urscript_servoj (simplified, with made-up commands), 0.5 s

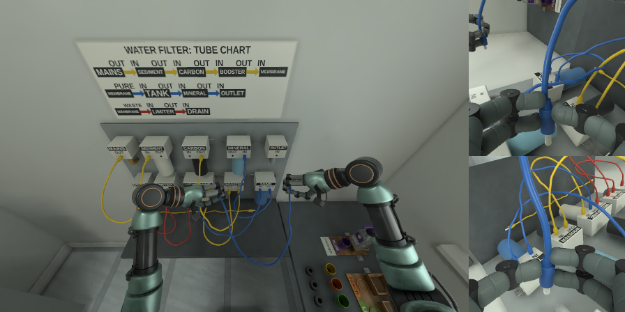R joints 14 32 121 68 -96 -43, 485 -196 391, 29 59 -75, 16 75 65, 6, tips 0 -12 130, 12 10 131, -12 12 131. L joints 4 -4 128 47 -97 -54, 463 49 382, 36 -76 -54, -7 55 -83, 5, tips 0 12 130, 12 -9 131, -12 -11 132. Torso joints 891. Base. Head 0 41. Camera 138 0 861, 75 0 -66, 0 -100 0
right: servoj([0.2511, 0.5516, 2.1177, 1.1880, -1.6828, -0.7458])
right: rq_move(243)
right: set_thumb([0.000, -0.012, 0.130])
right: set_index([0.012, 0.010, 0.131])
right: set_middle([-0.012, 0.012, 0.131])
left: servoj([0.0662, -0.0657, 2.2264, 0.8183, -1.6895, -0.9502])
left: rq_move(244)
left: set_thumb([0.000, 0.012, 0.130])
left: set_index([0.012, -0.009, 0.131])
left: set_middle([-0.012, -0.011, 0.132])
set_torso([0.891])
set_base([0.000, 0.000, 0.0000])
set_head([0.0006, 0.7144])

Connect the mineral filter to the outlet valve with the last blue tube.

right: servoj([0.5446, 0.4124, 1.8292, 1.2867, -1.8244, -0.9794])
right: rq_move(255)
right: set_thumb([0.000, 0.005, 0.117])
right: set_index([0.012, -0.003, 0.122])
right: set_middle([-0.012, -0.004, 0.122])
left: servoj([0.4372, -0.1159, 1.8717, 0.9675, -1.7393, -1.0186])
left: rq_move(255)
left: set_thumb([0.000, -0.006, 0.117])
left: set_index([0.012, 0.004, 0.121])
left: set_middle([-0.012, 0.006, 0.121])
set_head([0.0012, 0.7164])
